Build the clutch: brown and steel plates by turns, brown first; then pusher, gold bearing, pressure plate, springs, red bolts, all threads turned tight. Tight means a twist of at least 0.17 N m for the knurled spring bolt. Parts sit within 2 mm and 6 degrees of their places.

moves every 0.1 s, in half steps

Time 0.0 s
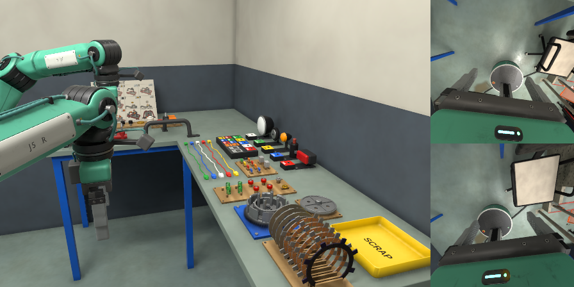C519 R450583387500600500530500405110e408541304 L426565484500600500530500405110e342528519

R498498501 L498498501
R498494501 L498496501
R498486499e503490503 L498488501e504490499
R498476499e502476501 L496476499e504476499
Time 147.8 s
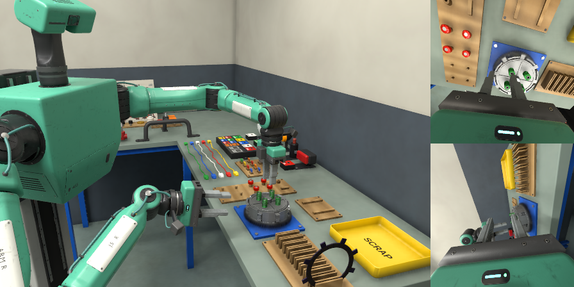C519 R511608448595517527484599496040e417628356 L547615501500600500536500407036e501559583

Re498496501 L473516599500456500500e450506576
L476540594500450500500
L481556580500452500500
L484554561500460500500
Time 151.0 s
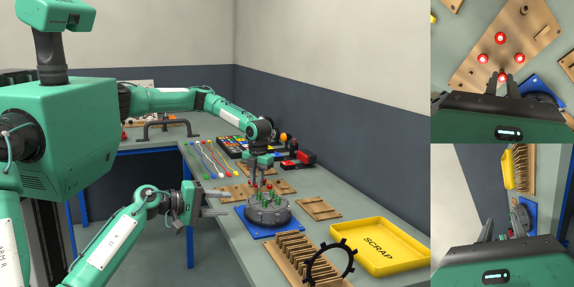C519 R511608448595517527484599496040e416628356 L542632527501600500576499435021e487565602

L497412497502488501500
L497410480501482502500
L499420459500478500500
L500450434500476500500
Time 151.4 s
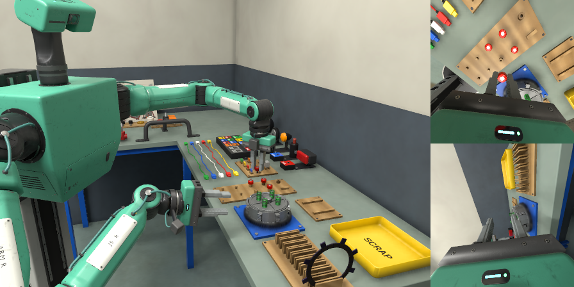C519 R511608448595517527484599496040e416628356 L541614523500600500584500445021e489559600

L501478413500476500500e549488439
Re500498500 L500494402500476500500
L500496402500476500500
L499498405499474498500
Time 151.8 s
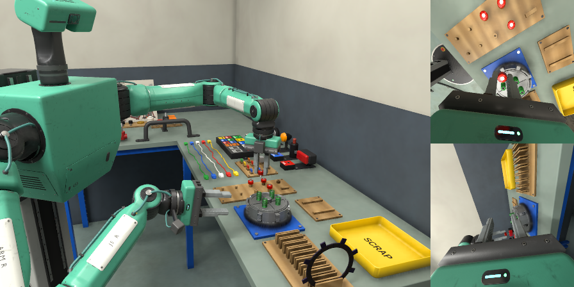C519 R512608448595517527484599496040e416628356 L542611503500600501592501462021e499557586

L499500405499474498500
L499498405500476500500
L498502409500478500500
L499516436499480498500
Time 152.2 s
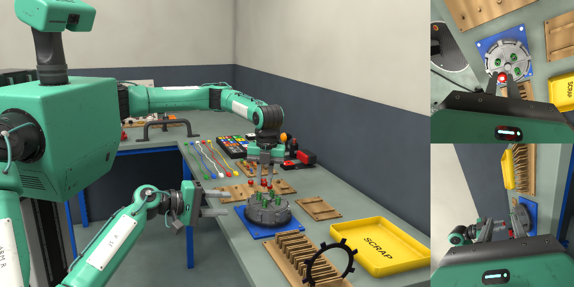C519 R511608448595517527484599496040e416628356 L542612482500600501598500480021e507558568

L499528467498486499500
L497520490
L498506501500498500500
hold
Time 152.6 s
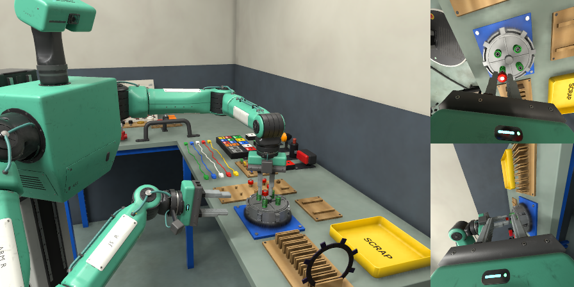C519 R511608448595517527484599496040e416628356 L542616478500600500599500486021e508561565

hold
hold
L498502501
L498506501
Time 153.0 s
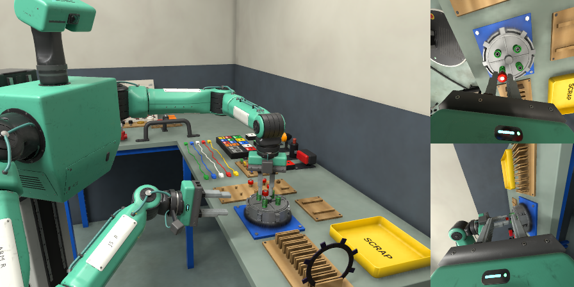C519 R511608448595517527484599496040e416628356 L542616478500600501599500486021e508561565

L498508501
L498508501
L498506501
L498506501
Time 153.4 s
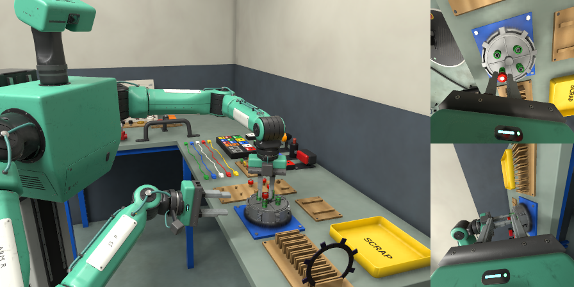C519 R511608448595517527484599496040e416628356 L542618478500600501599500486021e508562565

L498508501
L498508499
L498498501
hold
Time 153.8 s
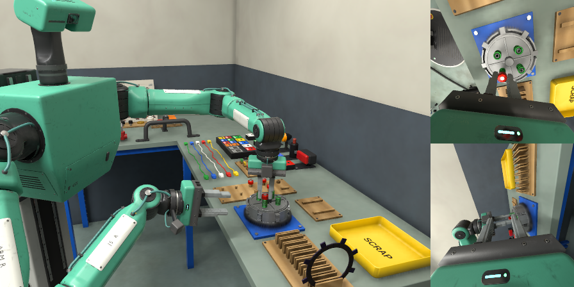C519 R511608448595517527484599496040e416628356 L542619478500600501599500486021e508562565

hold
hold
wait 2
L498498499498522501500
L498498499498550501500
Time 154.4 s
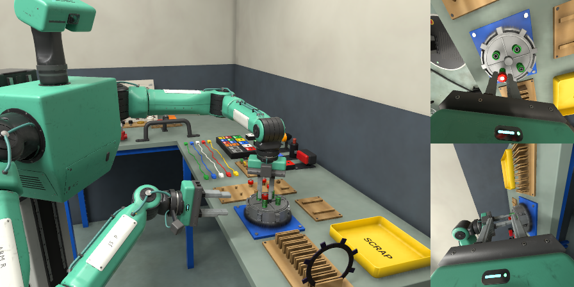C519 R511608448595517527484599496040e416628356 L542619478500600500597500474021e508563565

L498498499500578500500
L498498499500598500500e500496500
L498498499498606501500
L498498499498608501500
